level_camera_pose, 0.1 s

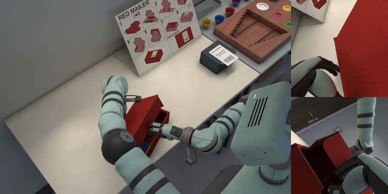R 25 1015 593, -56 73 39, -72 -66 20, 26, tips 13 21 104, 18 60 105, 4 60 105. L -100 1028 657, 4 87 -50, 7 -50 -86, 70, tips 8 3 104, 17 -79 106, 3 -79 105. Base. Camera 1116, -1 80 60, 100 1 0
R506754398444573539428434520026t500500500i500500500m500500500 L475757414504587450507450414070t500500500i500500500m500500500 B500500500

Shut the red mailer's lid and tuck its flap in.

R506753397441573535427434515027i500498500m499503502 L475758413507588453513453413056t504497501i501500500
